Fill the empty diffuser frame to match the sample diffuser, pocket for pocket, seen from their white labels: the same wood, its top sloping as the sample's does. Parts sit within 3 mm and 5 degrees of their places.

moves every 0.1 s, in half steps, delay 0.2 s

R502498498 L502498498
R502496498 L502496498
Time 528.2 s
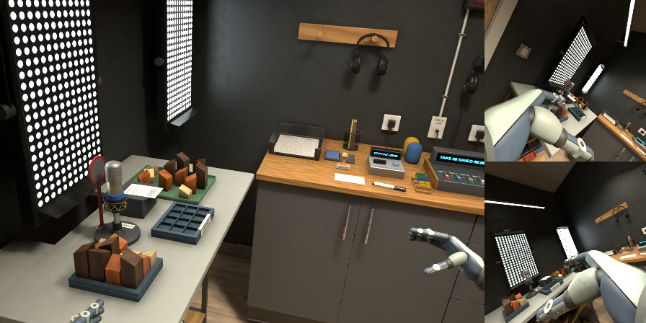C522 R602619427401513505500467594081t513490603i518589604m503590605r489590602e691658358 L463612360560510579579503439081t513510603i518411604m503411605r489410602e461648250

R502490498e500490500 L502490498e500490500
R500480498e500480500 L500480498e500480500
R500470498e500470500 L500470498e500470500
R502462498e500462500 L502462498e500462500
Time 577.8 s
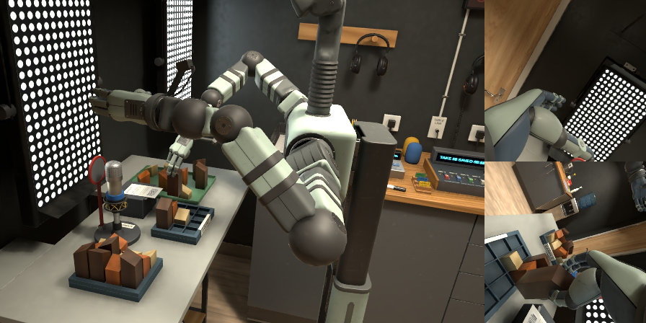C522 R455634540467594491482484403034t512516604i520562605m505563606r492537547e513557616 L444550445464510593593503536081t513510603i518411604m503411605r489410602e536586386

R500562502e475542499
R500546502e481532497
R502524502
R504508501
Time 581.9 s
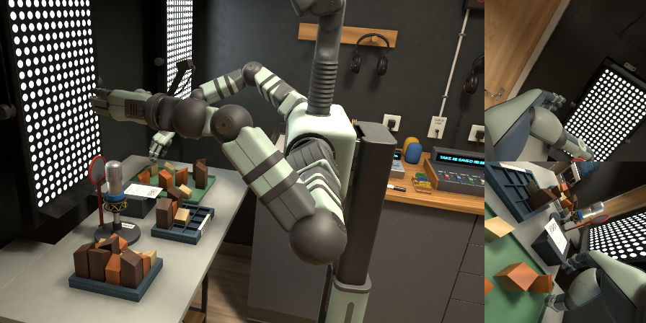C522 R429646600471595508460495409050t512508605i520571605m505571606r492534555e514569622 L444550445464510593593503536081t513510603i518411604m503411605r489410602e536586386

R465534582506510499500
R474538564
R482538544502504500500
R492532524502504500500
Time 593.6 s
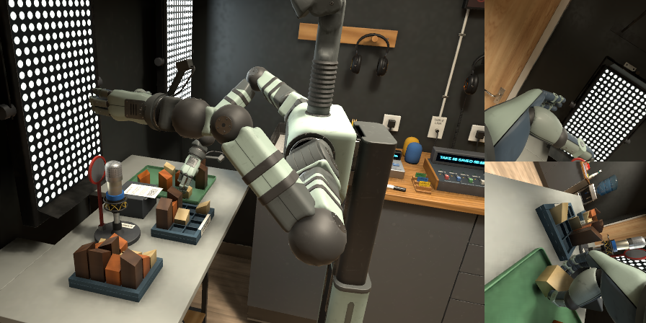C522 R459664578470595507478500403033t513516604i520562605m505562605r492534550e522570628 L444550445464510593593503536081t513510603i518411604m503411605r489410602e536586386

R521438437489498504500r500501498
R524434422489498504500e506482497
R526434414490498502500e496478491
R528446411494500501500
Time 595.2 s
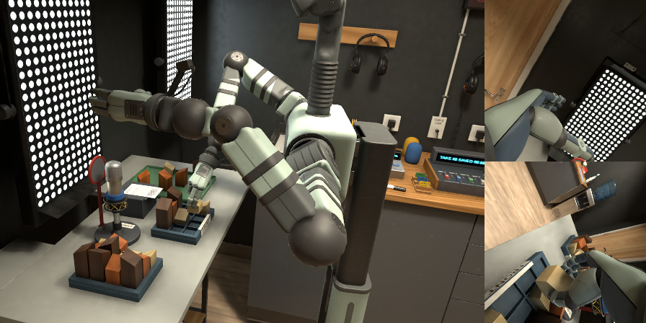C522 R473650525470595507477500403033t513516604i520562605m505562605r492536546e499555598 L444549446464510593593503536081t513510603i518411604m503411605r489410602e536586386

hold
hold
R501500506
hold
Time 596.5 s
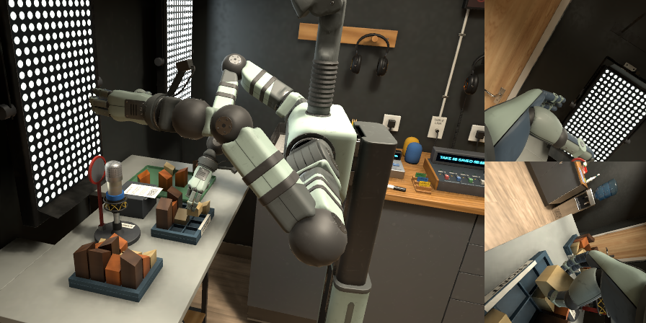C522 R473656525473596507477500403033t513516604i520562605m505562605r492536546e496561598 L444550445464510593593503536081t513510603i518411604m503411605r489410602e536586386

R502524502
R504520501
R504516501
R502512502
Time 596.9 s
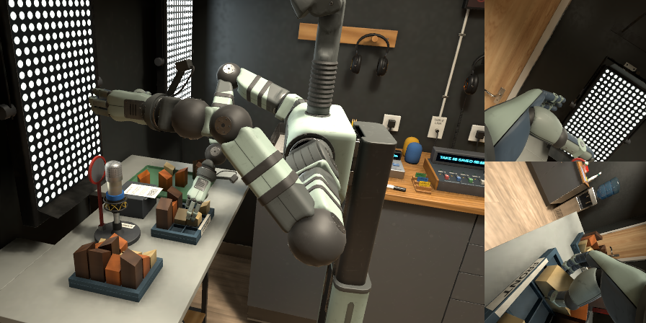C522 R473663525473596507477500403033t513516604i520562605m505562605r492536546e494566598 L444550445464510593593503536081t513510603i518411604m503411605r489410602e536586386

R500506502
hold
hold
Rt501508499i500496499m500496499
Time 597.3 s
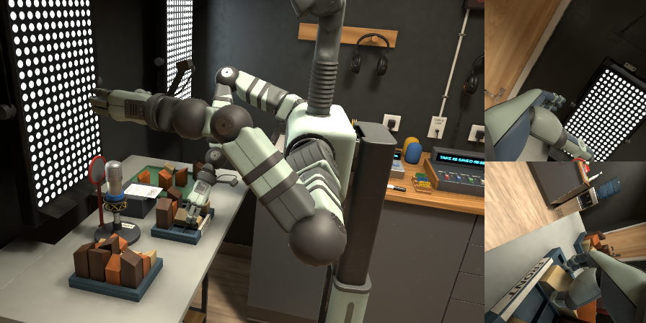C522 R473665525473596506477500403033t513516604i520562605m505562605r492536546e493568597 L444550445464510593593503536081t513510603i518411604m503411605r489410602e536586386

R502498502t500499500i500499500m500499500
Ri500501500m500501500
hold
Rt500500499i500502500m500501500
R502498502t500499500m500502500
R502492502t500495500i500505500m500506500
R500484502i500505500m500505500r500499504
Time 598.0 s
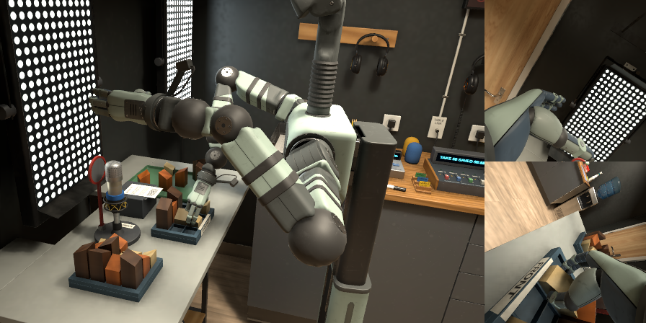C522 R473665525473596507477500403038t513513604i520564605m506563605r492536546e493568597 L444550445464510593593503536081t513510603i518411604m503411605r489410602e536586386

R501466504500502500500t500498500
R498446509498506502500r500499504
R493432516495514505500t500498500i500503500m500503500r500499505
R484428525491522506500
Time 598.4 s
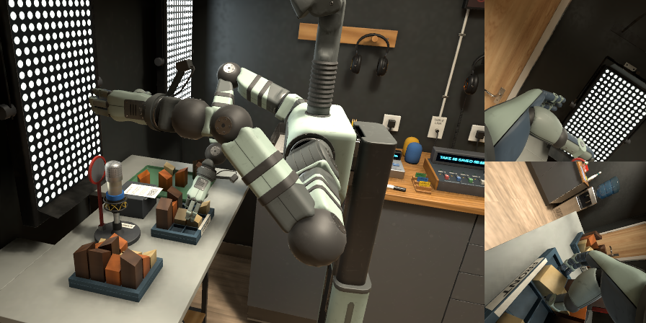C522 R472656526472596507474499404046t513510604i520569605m506568605r492535551e496562598 L443550445464510593593503536081t513510603i518411604m503411605r489410602e536586386

R475436537485534509500r500499504e541476545
R467446549481544510500r500500502e542488549
R463456552480548510500e537498544
R460462555480550510500e531502537
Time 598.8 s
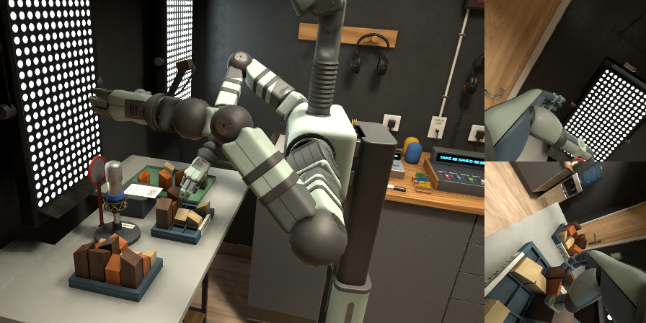C522 R466643534468595504449486415051t513508604i520571605m506571605r492534555e505555607 L444550445464510593593503535081t513510603i518411604m503411605r489410602e536586386

R460470555478550510500e524508532
R460478555477552508500e519508527
R460488555476550505500
R458496555474550503500
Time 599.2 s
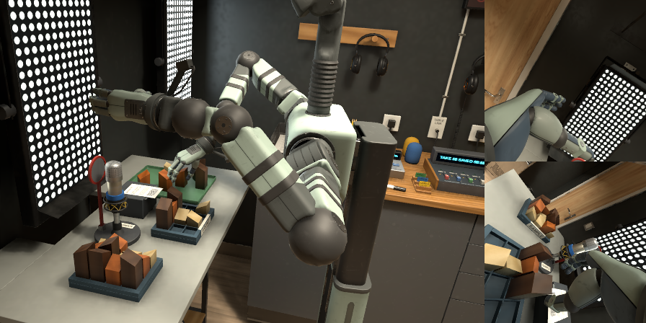C522 R458638544463593502426472439051t513508604i520571605m506571605r492534555e511556614 L444550445464510593593503535081t513510603i518411604m503411605r489410602e536586386

R458504555474550503500
R458508555474552501500
R458508555475552497500
R459506553475550495500
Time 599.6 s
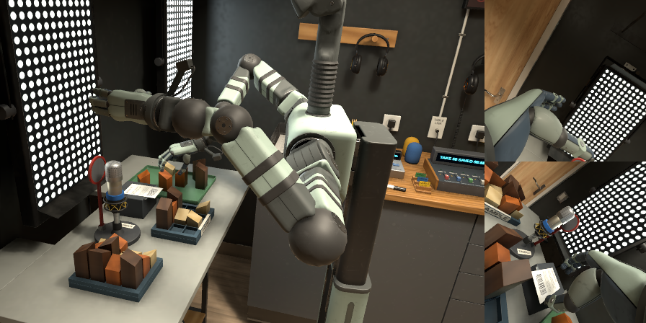C522 R448639556462593499410463477051t513508604i520571605m506571605r492534555e511559616 L444550445464510593593503536081t513510603i518411604m503411605r489410602e536586386

R459506553474548493500e483504485
R460508555473550489500e481506485
R460508555475550486500e478504480
R460506555477550486500e477504478
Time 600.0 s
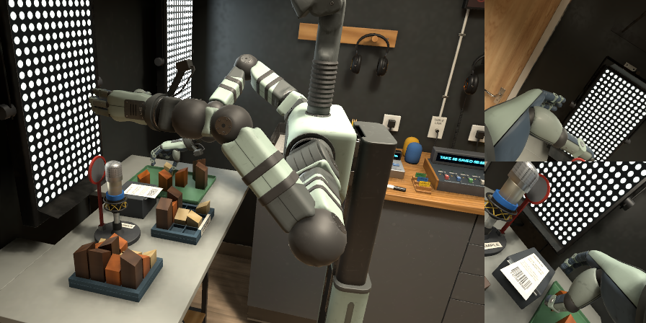C522 R438641568467594493407470523051t513508604i520571605m506571605r492534555e508559613 L444549445464510593593503536081t513510603i518411604m503411605r489410602e536586386

R459506553477550484500
R459506551476550482500
R459506553478550480500
R459508553482548479500
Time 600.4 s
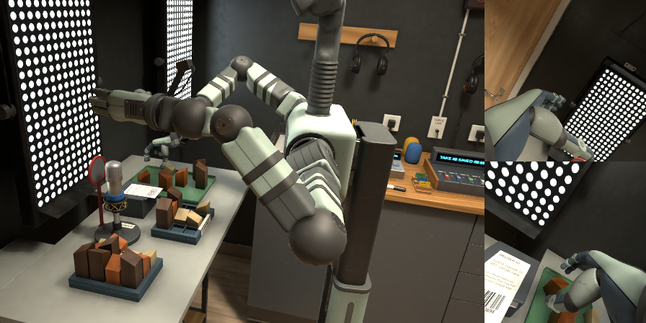C522 R429643579476596487420488559051t513508604i520571605m506571605r492534555e503560608 L444550445464510593593503536081t513510603i518411604m503411605r489410602e536586386

R462512548484544479500
R466518543486540480500
R474526535489532484500
R484530525494522489500
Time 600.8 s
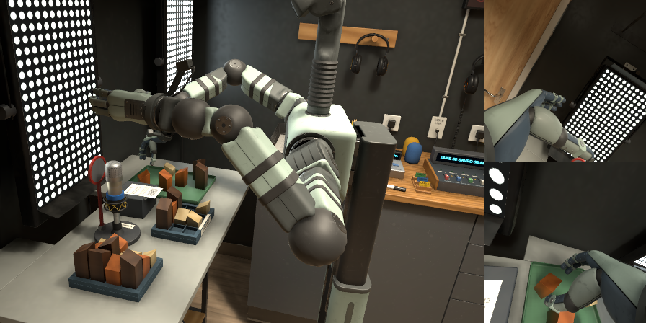C522 R421646589486597482442507581051t513508604i520571605m506571605r492534555e497564601 L443550445464510593593503536081t513510603i518411604m503411605r489410602e536586386

R493528516497512494500
R498522509500506498500
R501512504
R502504502500500500500
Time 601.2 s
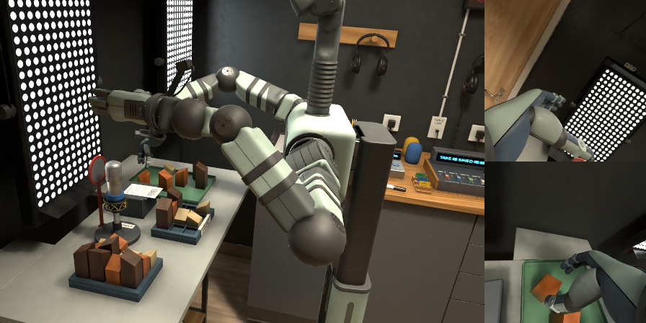C522 R419652592489598481450511586051t513508604i520571605m506571605r492534555e493569597 L443550445464510593593503536081t513510603i518411604m503411605r489410602e536586386

hold
R502498502
R502500502
R502508502
R504520501
R503534504
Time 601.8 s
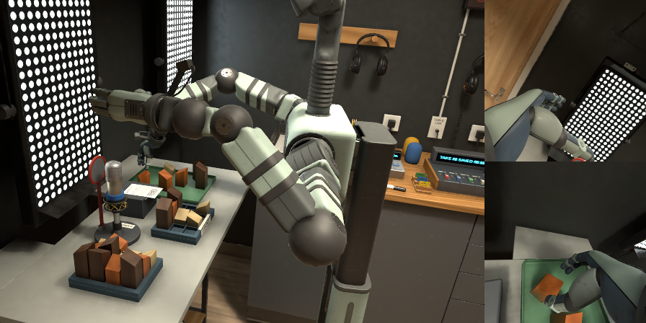C522 R419653591489598481450511586051t513508604i520571605m506571605r492534555e492569597 L444550445464510593593503536081t513510603i518411604m503411605r489410602e536586386

R503544504t500503500i500498500m500498500
R502540502t500506500i500495500m500495500
R502526502i500492500m500492500
R502512502t500505500i500495500m500495500
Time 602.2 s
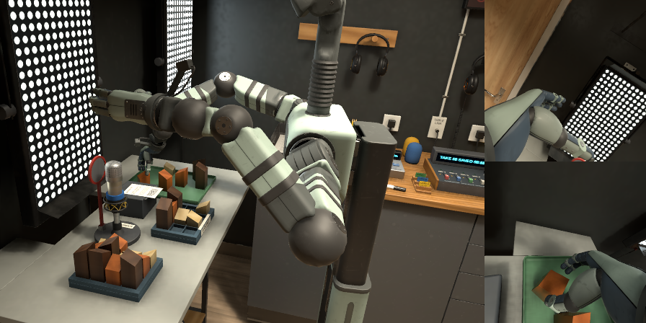C522 R419660592489598481450511586048t513509604i520570605m506570605r492534555e491574596 L444550445464510593593503536081t513510603i518411604m503411605r489410602e536586386

Rt500504500i500495500m500495500
Rt500504500i500496500m500496500
Rt500501500i500499500m500499500
Rt501508499i500497499m500497499r500500499
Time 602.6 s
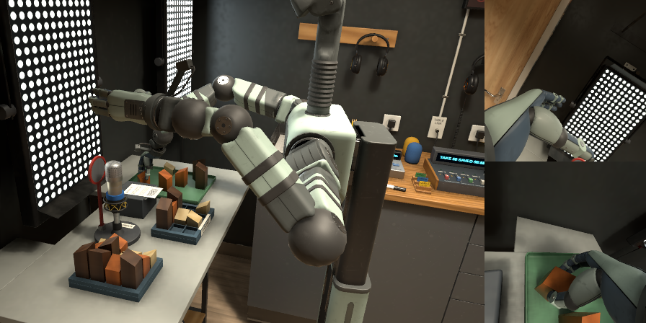C522 R419663592489598481450511586036t513514604i520562606m506563605r492534555e491575596 L444550445464510593593503536081t513510603i518411604m503411605r489410602e536586386

Rt501514498i499494499m499495498r500500497
Rt501516497i499493499m499494498
R504492501t501516497i499491499m500492498
R504484501r500500498
R504476501500500502500r500500498
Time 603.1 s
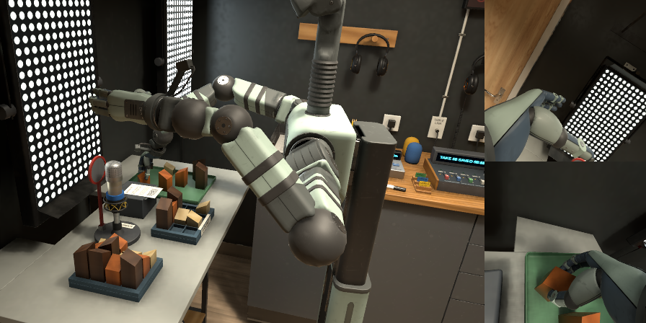C522 R419663591489598481450511586034t513516604i520562605m505562605r492534553e491575596 L444550445464510593593503536081t513510603i518411604m503411605r489410602e536586386

R506468499500498502500r500500498
R513458491503496506500
R521448484506494511500r500500498e518470517
R536436473509490515500
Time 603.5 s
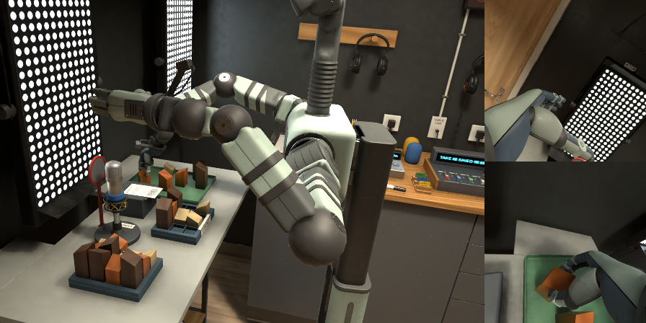C522 R420656591487598482448509585034t513516604i520562606m506562605r492534550e493570598 L443550445464510593593503535081t513510603i518411604m503411605r489410602e536586386

R546428463514486520500
R556432453519482523500i499492498r500501498
R565440445521480523500
R569454436520478521500e506444456
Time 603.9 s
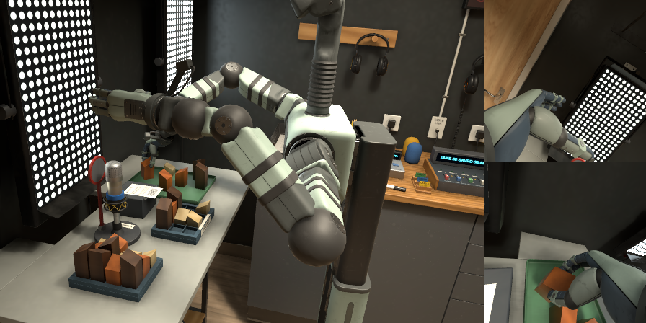C522 R427644584477597489441496581034t513516604i520562606m506562605r492534549e498560601 L444550445464510593593503535081t513510603i518411604m503411605r489410602e536586386

R572468431519474517500e503428420
R576478430518474511500r499501499e505426397
R578482430515472503500e513434389
R579486432511472494500e521448419
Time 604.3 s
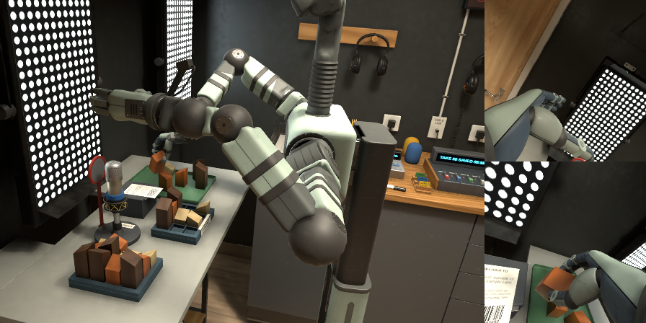C522 R441634570465593497430475567034t513516604i520562605m506562605r492535547e499546586 L444550445464510593593503535081t513510603i518411604m503411605r489410602e536586386

R577488432506470487500e525462459
R573494435498468478500
R569504436495468472500
R566520439490468469500
